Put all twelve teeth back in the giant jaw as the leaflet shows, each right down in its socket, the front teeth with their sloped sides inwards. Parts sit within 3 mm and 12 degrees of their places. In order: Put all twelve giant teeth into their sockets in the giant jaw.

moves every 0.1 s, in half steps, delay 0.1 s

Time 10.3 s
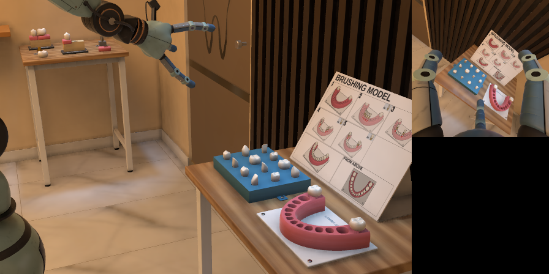C522 R487572568574544552557500418142t500418647i571541647m429541647e381498493

hold
B503502498
B509507494
B518514488
B527521482
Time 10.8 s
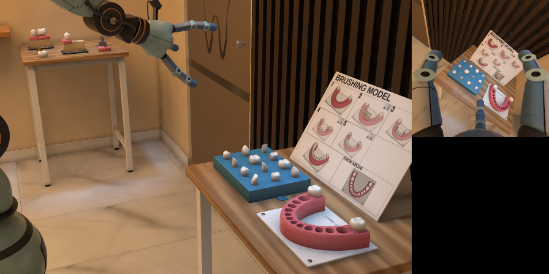C522 R490572570575543550556500417142t500418647i571541647m429541647e383498497

B535526477
B540529473
B543531471
B542532471
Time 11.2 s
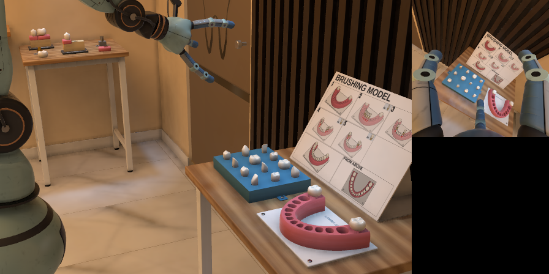C522 R502572580578544545550500414142t500418647i571541647m429541647e389498511

B541531472
B537527475
B531523479
B525519483
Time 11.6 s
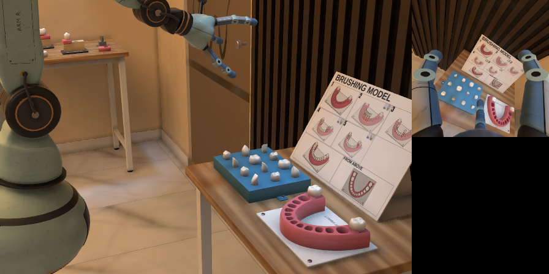C522 R519572591581544538542500409142t500418647i571541647m429541647e401498535

B516512489
hold
hold
hold
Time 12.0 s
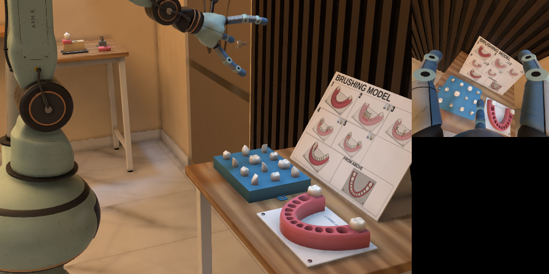C522 R522572593582544536540500409142t500418647i571541647m429541647e403498539

hold
hold
hold
hold
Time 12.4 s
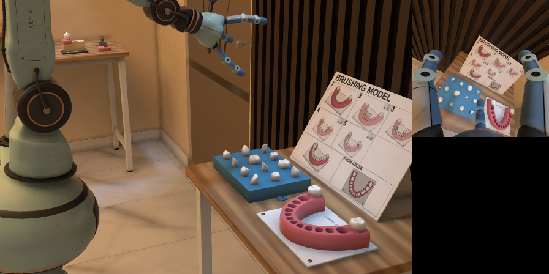C522 R522572593582544536541500409142t500418647i571541647m429541647e403498539

hold
hold
hold
R500510500498500504500t500511500i491495500m509495500
R498524500495500509500t500512500i490494500m510494500
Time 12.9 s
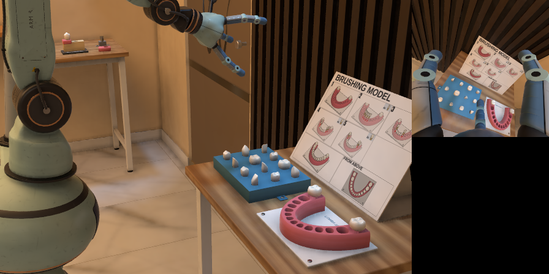C522 R522572593582544536540500409142t500419647i570541647m430541647e404498539

R498540500492498517500t500511500i491495500m509495500
R496556500489498525500t500507499i491495499m509495499
R496568498486498529500t500506500i491495500m509495500
R496572498484498530500t500505500i491495500m509495500
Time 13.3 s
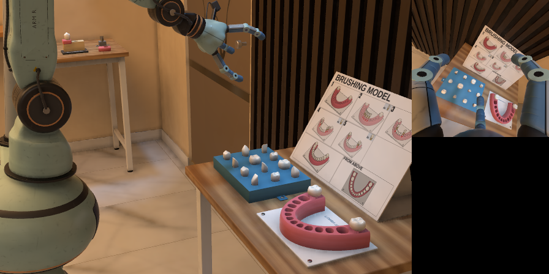C522 R521581593576556534541500409120t500432647i559534647m441534647e407498541

R496576498484498532500t500506500i490494500m510494500
R496574498484498534500t500507500i490494500m510494500
R496574498484496534500t500508500i490494500m510494500
R496574498484496532500t500508500i490494500m510494500
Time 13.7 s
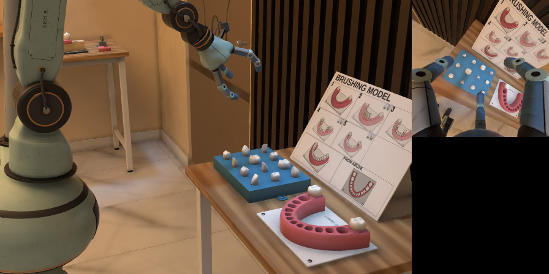C522 R520598592559576527543499410096t500440647i547527647m453527647e418500546

R496576500482498532500t500508500i490494500m510494500
R498572500484498532500t500508500i489494500m511494500
R498572500484498532500t500508500i489494500m511494500
R496574498484498532500t500511500i489494500m511494500
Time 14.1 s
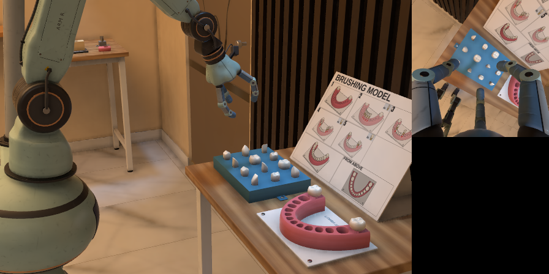C522 R518617591535592517545499411068t500451647i534519647m466519647e435506554

R496574498484496532500t500512500i489494500m511494500
R498576498484496532500t500512500i495497500m505497500
R498568500484498528500t500513500i495497500m505497500
R498560500487498525500t500513500
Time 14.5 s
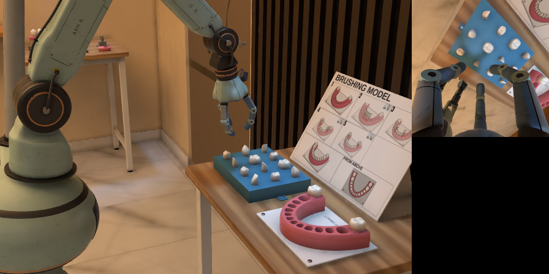C522 R517631591514599507548499412045t500463647i523514647m477514647e447513559

R498542500492498517500t500507497i488493495m512493495
R500526500497500508500t500504500i499499500m501499500
R500514500500500502500
Rt500501501i505503502
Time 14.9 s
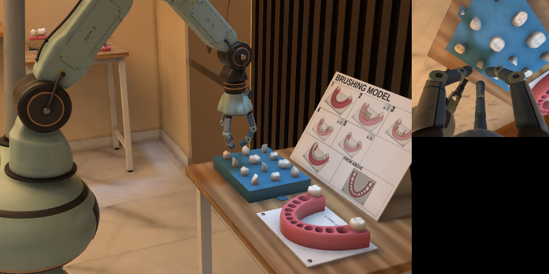C522 R516641591500600500549500413026t500475645i516509645m484509645e457521564

hold
Rm499501500
hold
hold
R500508500
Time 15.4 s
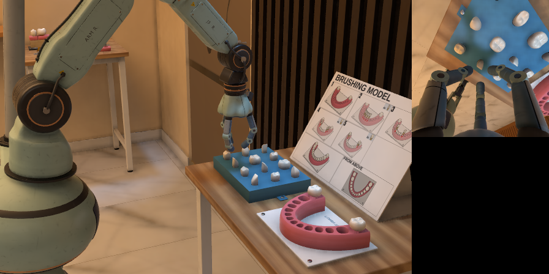C522 R516642591500600500549500413032t500476646i521512647m479512647e457521564

R500516500498500502500
R502526500
R502532502
R500534500
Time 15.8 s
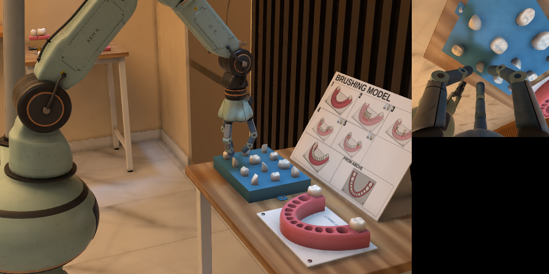C522 R517646591499600499549500413032t500476646i521512647m479512647e459523565

R500534500
R500532500
R500526500
R500518500
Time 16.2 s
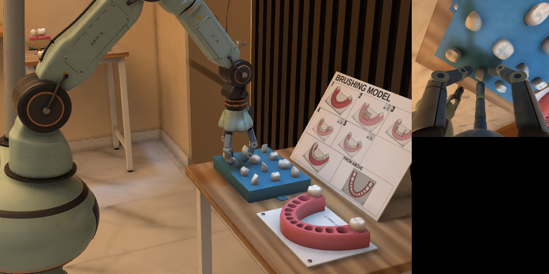C522 R517654591500600499549500413032t500476646i521512647m479512647e463527567

R500512500
hold
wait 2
R500502500t500504500i495497500m505497500
hold
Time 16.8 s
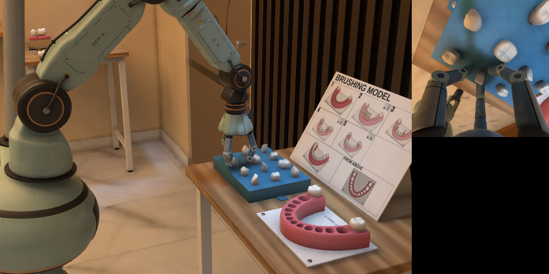C522 R517656591500600499549500413032t500476646i521512647m479512647e464528567

Rt500504500i495497500
Rt500504501i495497500m505497500
Rt500504500i495497500m505497500
Rt500505500i495497500m505497500
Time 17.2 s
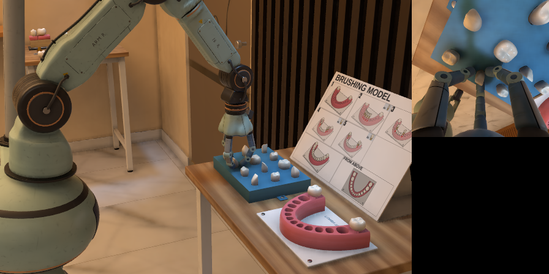C522 R517656591500600499549500413021t500481647i516509647m484509647e464528567

Rt500506500i495497500m505497500
Rt500505500i499499499m501500499
Rt500503498i494496496m507496496
Rt500507496i488493493m512493493
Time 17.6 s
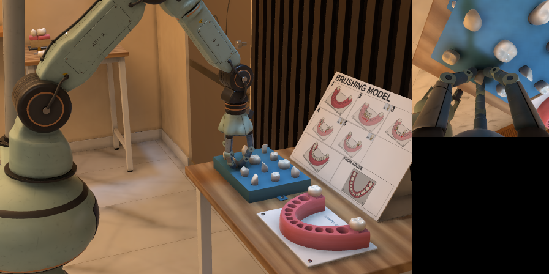C522 R517656591500600499549500413014t500485648i513507648m487508648e464528567

Rt500510494i484491491m516490491
Rm515491491
R500498500
R500488500i485493492
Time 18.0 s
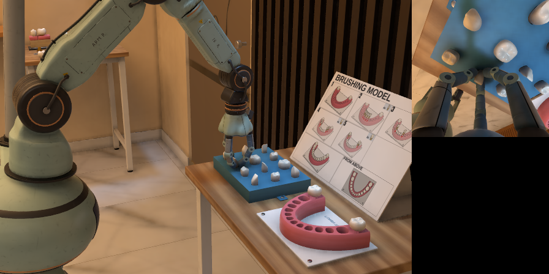C522 R517656591500600499549500413012t500486646i512506647m488507647e464528567

R500474500
R500458500
R503444494500502500500
R510438471500506500500
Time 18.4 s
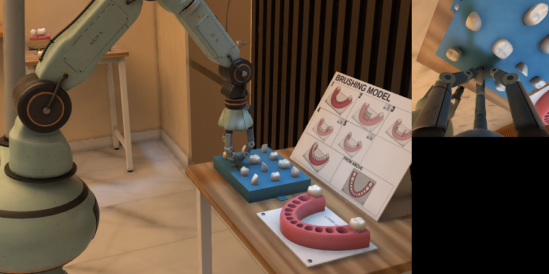C522 R517649591500600500549500413012t500486646i512506647m488507647e460524565

R517442444500508500500
R526460421500508500500
R531482409500508502500
R532496405500508502500
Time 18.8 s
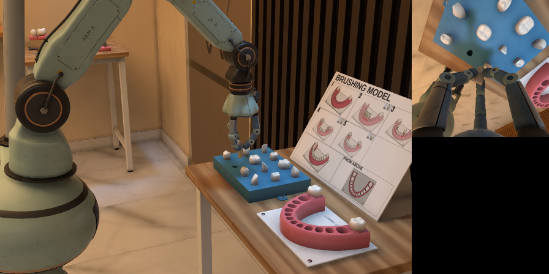C522 R520639579500600500544500410012t500486646i512506647m488507647e457519559

R532500403498508500500
R532500403498510500500
R532500405500510500500
R532500403500508500500
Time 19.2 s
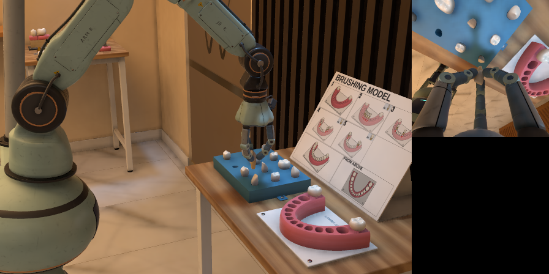C522 R528638556499600500537501407012t500486646i512506647m488507647e461521548

R534500401498508500500
R532500403498508500500
R532500403498510500500
R532502403498510500500
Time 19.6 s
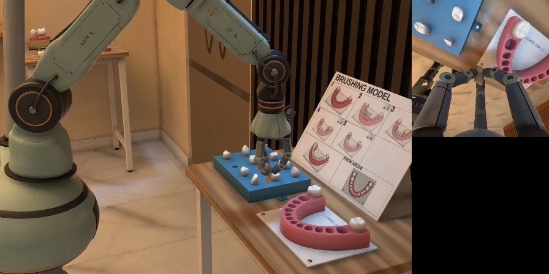C522 R535638534499600500531501405012t500486646i512506647m488507647e466525539

R532504403498508498500i484494492m514491492
R526514419498506498500
R520524434498506500500
R512524465
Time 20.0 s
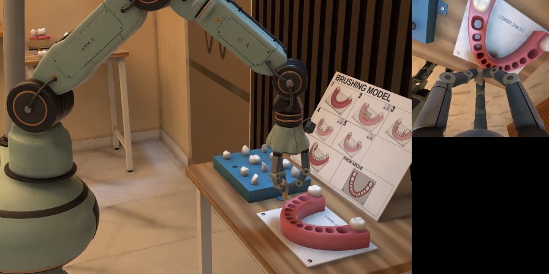C522 R541640515499600500525500403012t500486646i511507647m488507647e471531530

R505522489500502500500
R500514500
R500506502
hold
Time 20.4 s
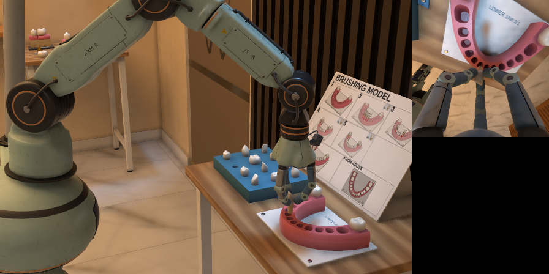C522 R542644512499600500524500403012t500486646i511507647m488507647e473533529

R500502500
hold
hold
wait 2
R500504500498496500500
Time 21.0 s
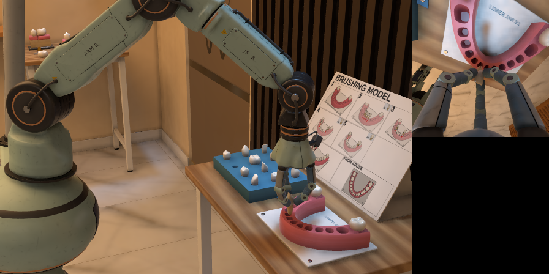C522 R542644512499600500524500403012t500486646i511507647m488507647e473533529

R500508498
R500512498500496502500
R502512498
R502510500
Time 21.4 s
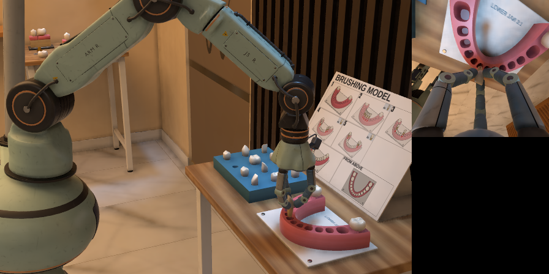C522 R542646511498600499527500404012t500486646i511507647m488507647e474534529

R500510500
R498510500
R500512500
R500512500
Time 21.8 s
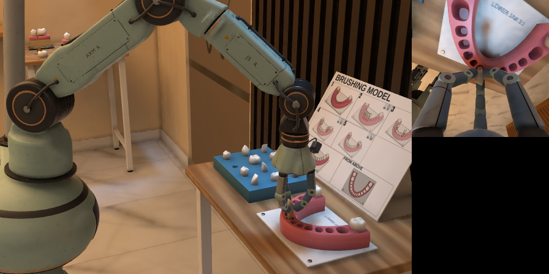C522 R542649511498600499527500404012t500486646i511507647m488507647e475535529

R500510500
R500510500
R500510500
R500510500
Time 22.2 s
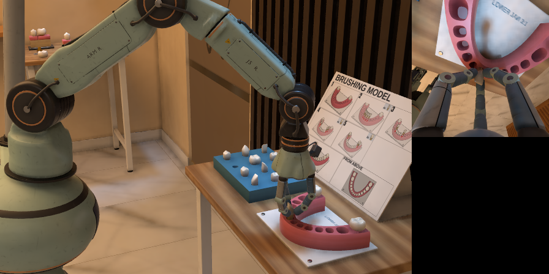C522 R543651511498600499527500404012t500486646i511507647m488507647e476536529

R500510500
R500512500
R500512500
hold
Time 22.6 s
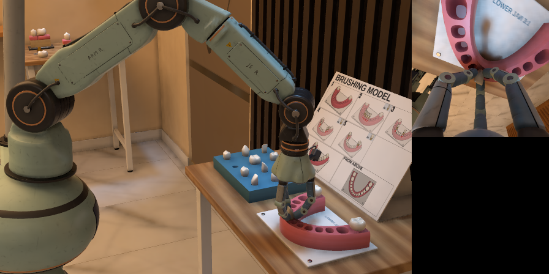C522 R543654511498600499527500404012t500486646i511507647m488507647e477538529

hold
Rt500508496i488496494m512493494
R500498500t500503499i495498498m505497498
R500486500t500499500i501500500m499500500
R500472502t500497500i503501500m498501500
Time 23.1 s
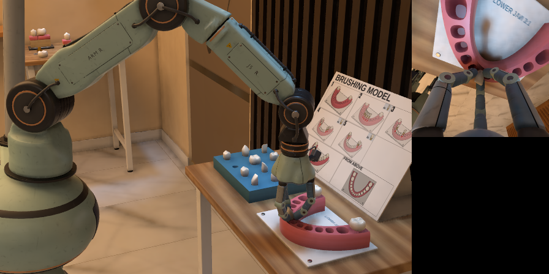C522 R542653511498600499527500404013t500485646i512507647m487507647e476537529

R497450512500508500500t500495500i504502500m496502500
R493436525500518500500t500490500i509506499m491505499
R484450550500528500500t500493500i507504499m493504499
R477472576500536500500t500497500i505503500
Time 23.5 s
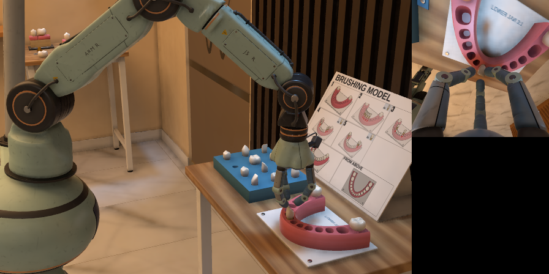C522 R541642515499600499517500402027t500477647i518510647m482510647e471530533

R473488587500538500500m499501500
R473496589502538500500
R473500589502538500500
R473500587500536500500
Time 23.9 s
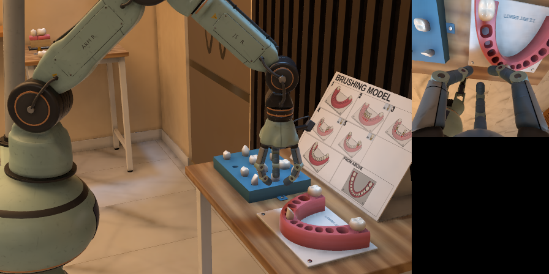C522 R535640535499600500488500401032t500476647i521512647m479512647e466524541

R473502587500536498500
R471504589502538498500
R474512581502536500500
R480520566500530500500
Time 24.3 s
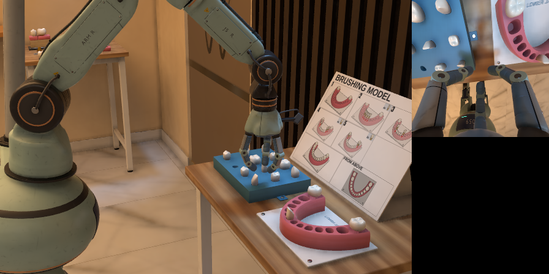C522 R529641554500600500461500408032t500476647i521512647m479512647e463522549

R489524539500520500500
R494522515502510500500
R500514502502504500500
R500508500500502500500
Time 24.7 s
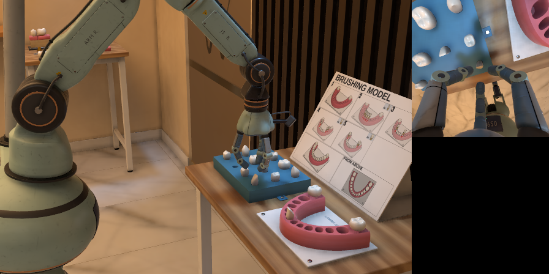C522 R527645561500600500450500414032t500476647i521512647m479512647e464524552

hold
hold
hold
R500508500
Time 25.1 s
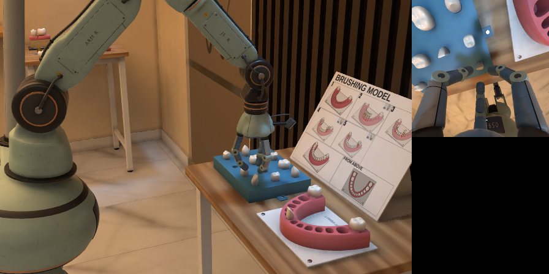C522 R527646561500600500449500414032t500476647i521512647m479512647e464524552

R500516500500502500500
R500524500
R500530500
R500532500
